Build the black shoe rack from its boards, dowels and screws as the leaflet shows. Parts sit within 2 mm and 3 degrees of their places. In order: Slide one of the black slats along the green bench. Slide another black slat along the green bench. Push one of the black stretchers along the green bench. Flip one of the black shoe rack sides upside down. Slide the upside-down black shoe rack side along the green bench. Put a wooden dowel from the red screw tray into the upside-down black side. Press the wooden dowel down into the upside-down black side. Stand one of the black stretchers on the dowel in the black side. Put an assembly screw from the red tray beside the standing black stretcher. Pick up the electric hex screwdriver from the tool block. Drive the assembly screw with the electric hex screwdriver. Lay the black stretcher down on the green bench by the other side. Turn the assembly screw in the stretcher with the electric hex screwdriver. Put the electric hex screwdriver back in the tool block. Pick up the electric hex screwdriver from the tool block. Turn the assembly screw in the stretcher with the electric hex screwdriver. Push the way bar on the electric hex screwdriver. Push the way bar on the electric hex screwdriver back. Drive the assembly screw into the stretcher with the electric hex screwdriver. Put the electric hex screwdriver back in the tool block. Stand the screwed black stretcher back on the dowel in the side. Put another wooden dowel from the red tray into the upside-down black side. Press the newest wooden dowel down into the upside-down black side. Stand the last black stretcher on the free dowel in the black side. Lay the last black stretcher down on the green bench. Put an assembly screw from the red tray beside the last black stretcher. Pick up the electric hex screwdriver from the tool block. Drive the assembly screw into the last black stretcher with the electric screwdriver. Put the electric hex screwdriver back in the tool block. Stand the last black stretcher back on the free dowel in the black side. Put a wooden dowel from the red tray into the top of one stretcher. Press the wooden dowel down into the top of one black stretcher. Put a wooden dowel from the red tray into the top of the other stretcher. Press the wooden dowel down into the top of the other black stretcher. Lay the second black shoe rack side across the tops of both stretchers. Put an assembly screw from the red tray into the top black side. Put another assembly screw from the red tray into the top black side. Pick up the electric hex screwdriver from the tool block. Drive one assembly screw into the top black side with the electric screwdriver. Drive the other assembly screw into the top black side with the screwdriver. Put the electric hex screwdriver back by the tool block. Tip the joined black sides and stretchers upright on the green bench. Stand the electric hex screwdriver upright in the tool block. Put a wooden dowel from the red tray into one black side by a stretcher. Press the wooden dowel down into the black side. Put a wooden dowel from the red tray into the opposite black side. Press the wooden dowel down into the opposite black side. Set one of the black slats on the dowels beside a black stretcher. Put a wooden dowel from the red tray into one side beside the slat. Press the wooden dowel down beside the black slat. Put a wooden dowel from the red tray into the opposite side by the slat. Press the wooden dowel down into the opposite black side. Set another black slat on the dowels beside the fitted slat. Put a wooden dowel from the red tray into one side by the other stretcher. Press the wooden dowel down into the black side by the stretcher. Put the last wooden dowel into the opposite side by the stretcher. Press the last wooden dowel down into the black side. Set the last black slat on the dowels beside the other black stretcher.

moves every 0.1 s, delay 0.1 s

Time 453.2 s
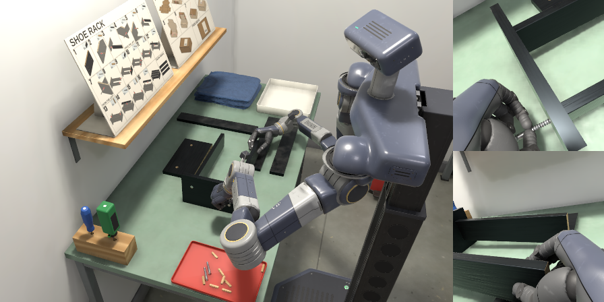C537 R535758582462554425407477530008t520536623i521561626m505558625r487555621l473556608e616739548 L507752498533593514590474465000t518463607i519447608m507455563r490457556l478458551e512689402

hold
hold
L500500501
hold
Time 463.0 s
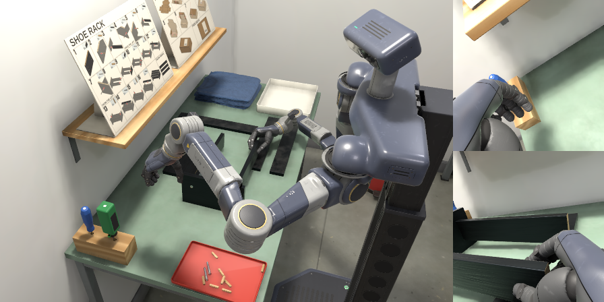C537 R535758582462554425407477529008t519536623i521561626m506558625r487555621l473556608e616739548 L456697469513599505595489470062t515492624i521415625m504415625r487414622l472412610e513662392

L457504476497502506500e496504506
L459515478498501506500e496510505
L463519481498501505500e495511507
L469504487499501503500e492503512
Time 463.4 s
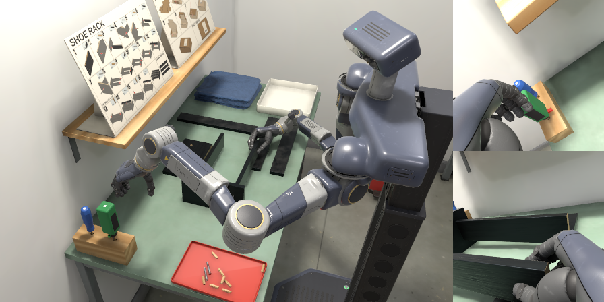C537 R535758582462554425407477530008t519536623i521561626m506558625r487555621l473556608e616739548 L436700459505600501595496468062t515492624i521415625m504415625r487414622l472412610e512664394

Rt499545472m499483491e501500500 L471488495e489494520
L465486507500500502500e483489534
L461496513
L470514511
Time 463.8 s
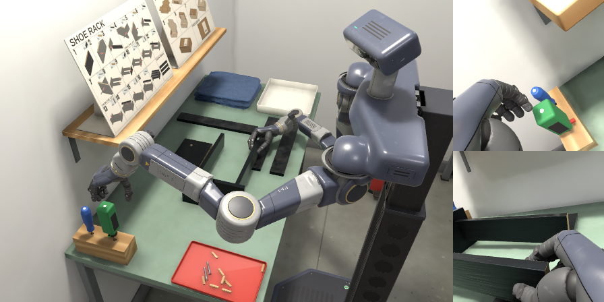C537 R535758582462554425407477530008t520536623i522561626m508558625r487555621l473556608e617739548 L421699456502600500594498467062t515492624i521415625m504415625r487414622l472412610e507663403

R501500499m496482490 L483527507
L493526502
L498518500
Rt499546471i497472486m495481489 L500508500
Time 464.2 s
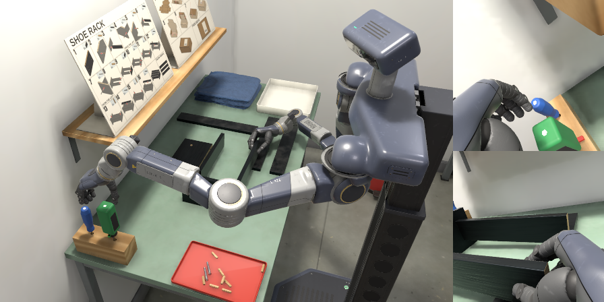C537 R535758582462554425407477530008t520536623i522560626m510558625r487555621l473556608e617739548 L411707460502600500594498467062t515492624i521415625m504415625r487414622l472412610e503667414

hold
hold
Rm497482490
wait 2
L502499499
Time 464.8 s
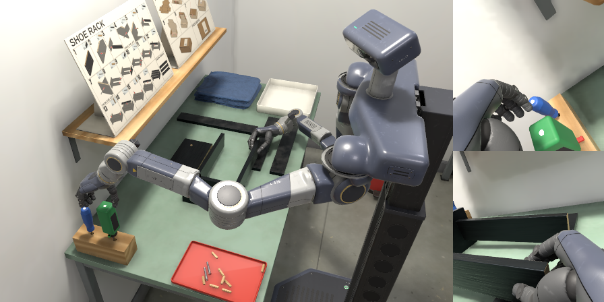C537 R535758582462554425407477529008t520536623i522560626m509558625r487555621l473556608e617739548 L411709460502600500595498467062t515492624i521415625m504415625r487414622l472412610e503668414

Rt500546471i497473487m496481489
hold
hold
Ri498471486m499483491
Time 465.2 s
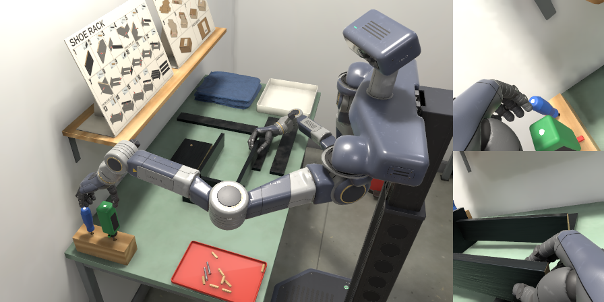C537 R535758582462554425407477529008t519536623i521561626m506558625r487555621l473556608e617739548 L411709459501600500595499467062t515492624i521415625m504415625r487414622l472412610e503668414

L501502501
L502510501500501500500
L502521501500502500500
L502533501500502500500
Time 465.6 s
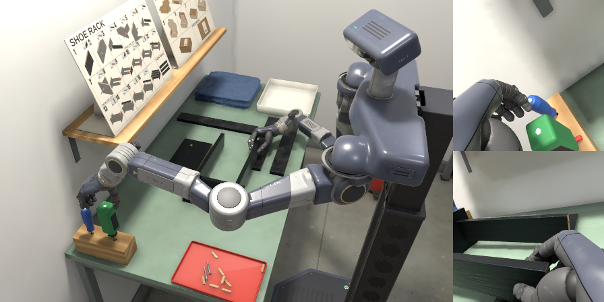C537 R535758582462554425407476529008t519536623i521561626m505558625r487555621l473556608e617739548 L411713460502600500594499466062t515492624i521415625m504415625r487414622l472412610e503669414

L501539502499502500500e501517504
L501537501e501516505
L501530500e502515504
Rm500484492 L502520500e501510503
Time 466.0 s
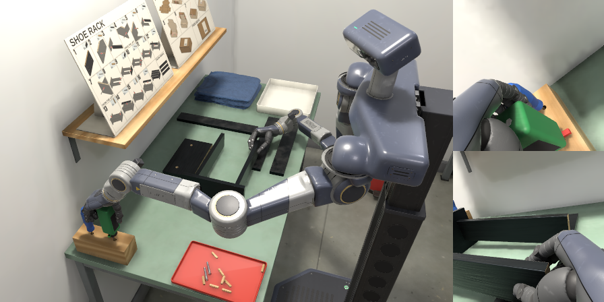C537 R535758582462554425407476529008t519536623i521561626m505558625r487555621l473556608e617739548 L411729460502600499593498464062t515492624i521415625m504415625r487414622l472412610e504676415

L502511500e499504503
hold
Rm501486493 L501500500
hold
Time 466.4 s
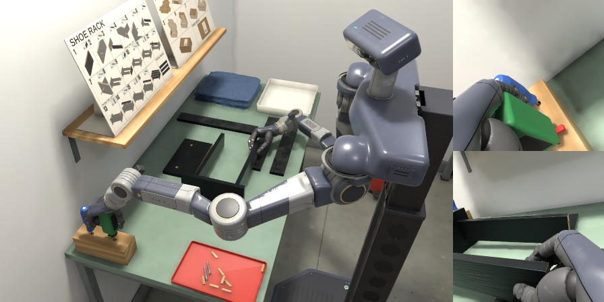C537 R535758582462554425407476529008t519536623i521561626m503558625r487555621l473556608e617739548 L411733460502600499593498464062t515492624i521415625m504415625r487414622l472412610e504679415

hold
Lt500494500i500505500m500505500r500505500l500504500
hold
Li500505500m500505500r500505500
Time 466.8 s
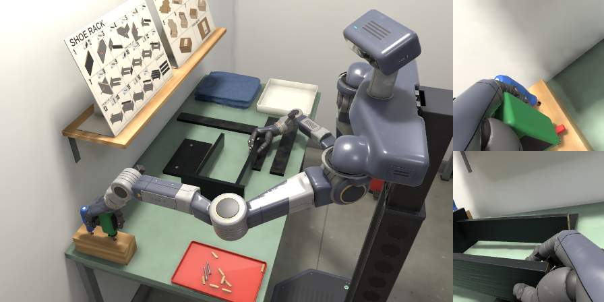C537 R535758582462554425407476529008t519536623i521561626m501557625r487555621l473556608e617739548 L411733460502600499593498464057t515489624i521417625m504417625r487416622l472415610e504679415

Lt500496500i500505500m500505500r500505500l500503499
Lt500496500i500505500m500505500r500505500l500503500
Lt500496500i500505500m500505500r500505500l500504500
Lt500496500i500505500m500505500r500505500l500505500
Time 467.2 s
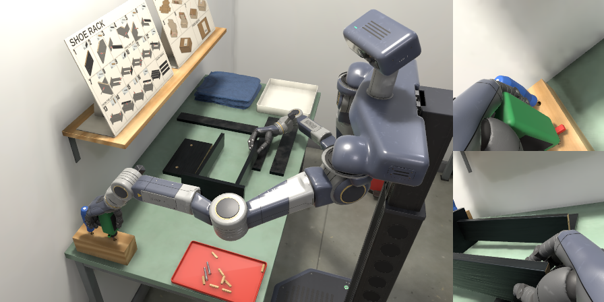C537 R535758582462554425407476529008t519536623i521561626m501557625r487555621l473556608e617739548 L411733460502600499593498464046t515484624i521423625m504424625r488422622l472419609e504679415

Lt500501500i500505500m500505500r500505500
Lt500499500i500501500m500501500r500506500l500507500
Lt501478495i500511498m500505498
Lt504458485i499521494m500510496
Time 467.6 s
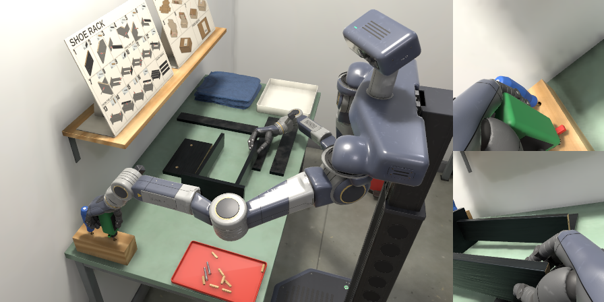C537 R535758582462554425407476529008t519536623i521561626m501557625r487555621l473556608e617739548 L411733460501600499593498464042t515482624i521426626m504426626r488429622l472426609e504679415

Lt506452477i499528490m500515494
Lt505454478
Lt506453477i500531489m501519494r500503500l500504500
hold
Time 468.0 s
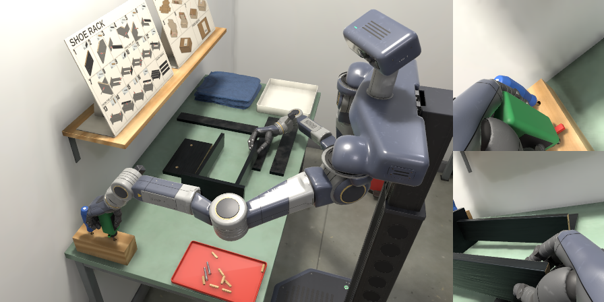C537 R535758582462554425407476529008t519536623i521561626m501557625r487555621l473556608e617739548 L411733460502600499593498464035t515476624i520426625m503426625r488431622l472428609e504679415

hold
hold
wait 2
L501499501
Rt500545472i498470485m503485493 L501499502
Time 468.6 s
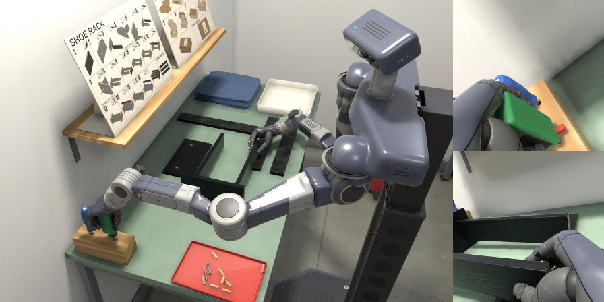C537 R535758582462554425407476529008t519536623i521561626m501557625r487555621l473556608e617739548 L411733460502600499593498464035t515477624i522427625m504426625r488433622l472432609e504679415

hold
hold
hold
L501494500
L501486500
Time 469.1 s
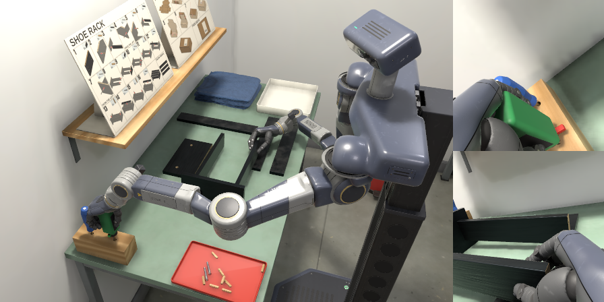C537 R535758582462554425407476529008t519536623i521561626m501557626r487555621l473556608e617739548 L411733460502600499593498464035t515477624i522427625m504426625r488433622l472432609e504679416

L502473500
L503462500
Rm504485492r501494498 L504456499
L506458498
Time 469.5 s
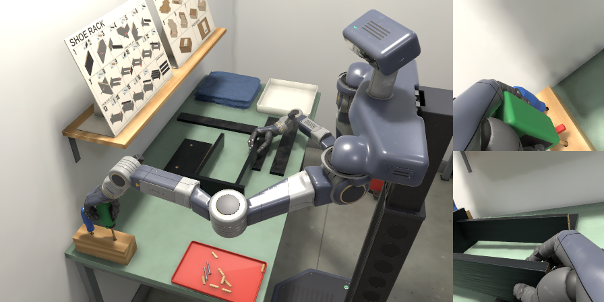C537 R535758582462554425407476529008t519536623i521561626m501557626r487555621l473556608e617739548 L412721460502600499593498464035t515476624i522427625m504426625r488433622l472432609e504675414

L516469494e504486483
L528482491e511493469
L540491486501499498500e517501461
L546496485503498496500e520504461
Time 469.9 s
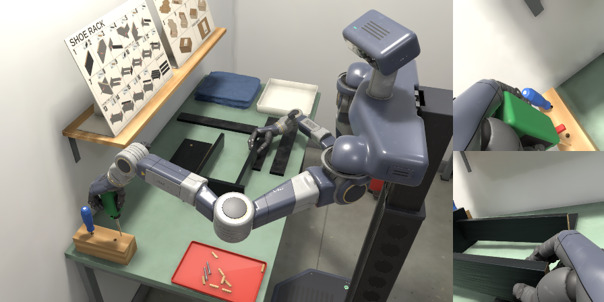C537 R535758582462554425407477529008t519536623i521561626m506558626r487555622l473556608e617739548 L420710458502600499593498464035t515476624i522427625m504426625r488433622l472432609e506669405

L542503489505494492500e517505471
L533508495507491488500e510507485
L526512500509490486500e505508493
L522513501509489486500
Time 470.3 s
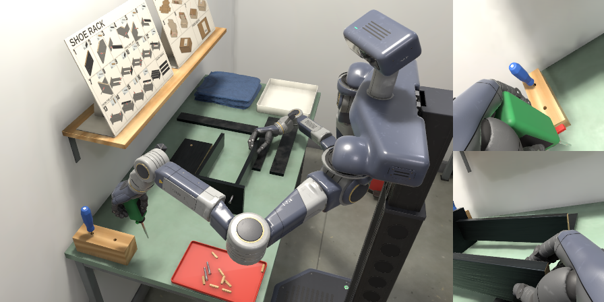C537 R535758582462554425407477530008t519536623i521561626m506558626r487555622l473556608e617739548 L437712454514599508596489474035t515476624i522427625m504426625r488433622l472432609e514671392

L521514500508490486500
L520513500509490486500
L521512501509490487500
L521512501508489487500
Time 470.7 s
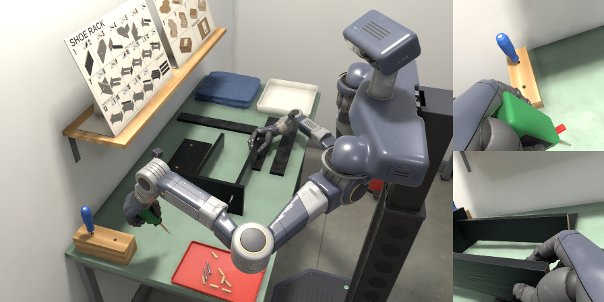C537 R535758582462554425407477529008t519536623i521561626m506558626r487555622l473556608e617739548 L447718455532592525595471486035t515476624i522427625m504426625r488433622l472432609e516676390

L521513500508489486500
L521513500509490487500
Rt499545472m499484491r501493497 L521513500509490487500e510513493
L521513500508490487500
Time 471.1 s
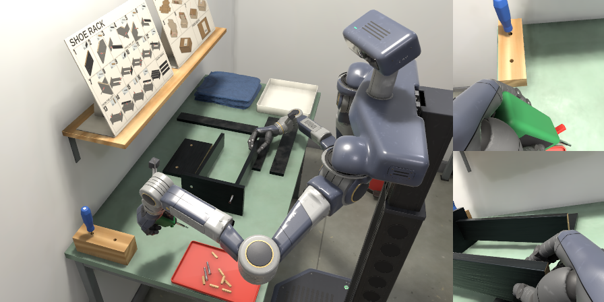C537 R535758582462554425407477529008t519536623i521561626m506558626r487555622l473556608e617739548 L456724456543579543589454496035t515476624i522427625m504426625r488433622l472432609e520683387

L521514500508490487500
L522514500509490487500
L522514500509490486500
L522514500508490486500
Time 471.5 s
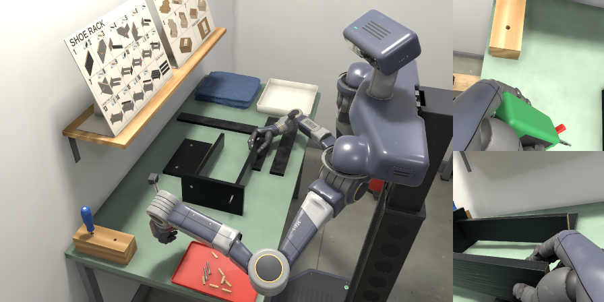C537 R535758582462554425407477529008t519536623i521561626m506558626r487555622l473556608e617739548 L465730456550563560577437502035t515476624i522426625m504426625r488433622l472432609e526690384

L522514501508490487500
L522514501508490487500e519518495
L523514501508490487500e520517495
L523514501508490487500t507454477i498532489
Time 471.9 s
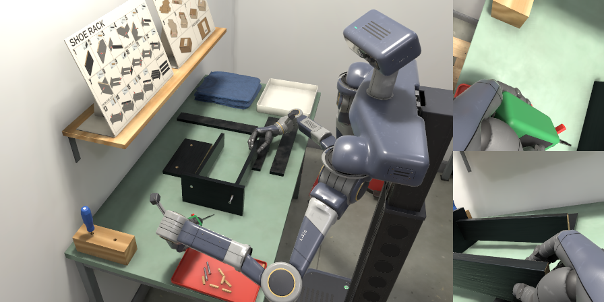C537 R535758582462554425407477529008t519536623i521561626m506558626r487555622l473556608e617739548 L475736457550544574562422504035t515476624i522426625m504426625r488433622l472432609e534699382

L523514501508490487500
L523514501508490487500
L523514501509490487500
L523514501509490487500
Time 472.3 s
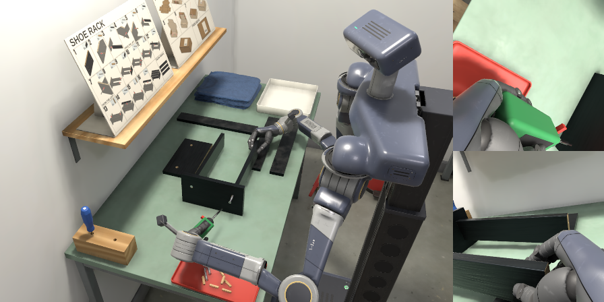C537 R535758582462554425407477529008t519536623i521561626m506558626r487555622l473556608e617739548 L484742458544524586545411502035t516476624i523426625m505426625r488433622l472432609e544708381

L521513501507491488500e525516502
L518511501506492490500e521512502
L513507501505494493500
L509504501503497495500
